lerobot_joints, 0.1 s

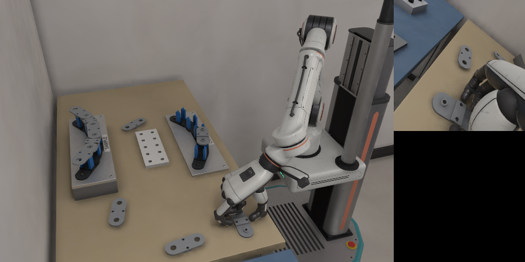R joints -53 11 110 -58 51 68, 483 406 0, 1 0 -100, 100 0 1, 30, tips 23 31 156, 23 102 157, 9 62 105, -14 57 94, -30 56 85. Torso joints 354. Base. Camera 809 1116 828, -22 -81 -55, -96 27 0
{"j1.pos": -53.1, "j2.pos": 10.9, "j3.pos": 109.6, "j4.pos": -57.8, "j5.pos": 51.2, "j6.pos": 68.1, "grip.pos": 22, "thumb_x.pos": 22.5, "thumb_y.pos": 30.7, "thumb_z.pos": 156.3, "index_x.pos": 23.0, "index_y.pos": 101.8, "index_z.pos": 157.4, "middle_x.pos": 8.9, "middle_y.pos": 61.9, "middle_z.pos": 105.5, "ring_x.pos": -14.2, "ring_y.pos": 57.2, "ring_z.pos": 93.8, "little_x.pos": -30.3, "little_y.pos": 55.6, "little_z.pos": 84.7, "t1.pos": 354.3, "forward.pos": 0.0, "left.pos": 0.0, "turn_left.pos": 0.0}

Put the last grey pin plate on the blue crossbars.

{"j1.pos": -52.9, "j2.pos": 11.2, "j3.pos": 109.5, "j4.pos": -57.1, "j5.pos": 50.9, "j6.pos": 67.7, "grip.pos": 20, "thumb_x.pos": 23.5, "thumb_y.pos": 33.8, "thumb_z.pos": 154.3, "index_x.pos": 23.0, "index_y.pos": 98.8, "index_z.pos": 156.4, "middle_x.pos": 8.7, "middle_y.pos": 62.0, "middle_z.pos": 105.3, "ring_x.pos": -14.2, "ring_y.pos": 57.2, "ring_z.pos": 94.2, "little_x.pos": -29.9, "little_y.pos": 55.6, "little_z.pos": 85.0, "t1.pos": 353.9, "forward.pos": 0.0, "left.pos": 0.0, "turn_left.pos": 0.0}
